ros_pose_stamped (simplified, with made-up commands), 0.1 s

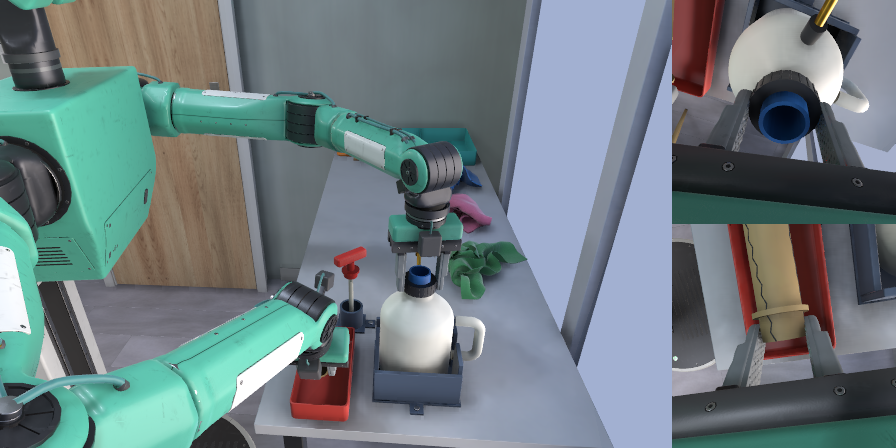R 474 -196 98, 5 44 -90, 99 -12 0, 36. L 653 -121 210, -3 -2 -100, 100 4 -3, 56. Base. Camera 506 -775 685, 1 88 -48, 100 -3 -3
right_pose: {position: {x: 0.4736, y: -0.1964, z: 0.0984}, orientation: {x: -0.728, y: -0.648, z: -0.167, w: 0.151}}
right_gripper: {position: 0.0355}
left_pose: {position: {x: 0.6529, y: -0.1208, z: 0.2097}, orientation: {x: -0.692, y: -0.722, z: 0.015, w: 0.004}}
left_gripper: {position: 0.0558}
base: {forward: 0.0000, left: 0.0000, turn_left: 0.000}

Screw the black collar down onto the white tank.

right_pose: {position: {x: 0.4737, y: -0.1963, z: 0.0984}, orientation: {x: -0.728, y: -0.647, z: -0.168, w: 0.151}}
right_gripper: {position: 0.0232}
left_pose: {position: {x: 0.6531, y: -0.1201, z: 0.2086}, orientation: {x: -0.858, y: -0.514, z: 0.014, w: 0.003}}
left_gripper: {position: 0.0441}
base: {forward: 0.0000, left: 0.0001, turn_left: 0.000}
